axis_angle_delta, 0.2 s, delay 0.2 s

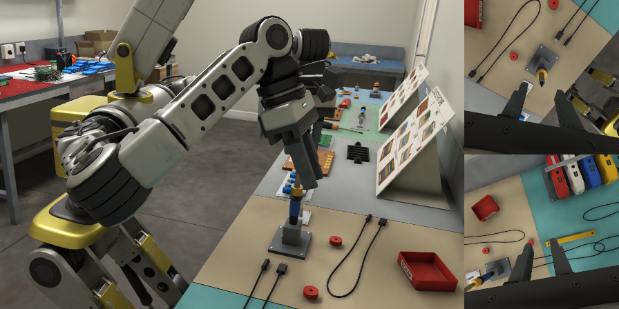R 469 -305 268, 42 -8 -91, -19 -98 -1, 28. L 441 -56 226, 1 -2 -100, -97 -25 0, 44. Base. Camera 465 -912 517, -18 92 -35, 98 21 5

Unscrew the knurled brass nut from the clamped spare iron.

right position: 0.0 0.0 0.0
left position: 0.2 -0.3 -4.7; rotation: 0.09 0.05 -0.99 12.1
base: 0.0 0.0 0.0
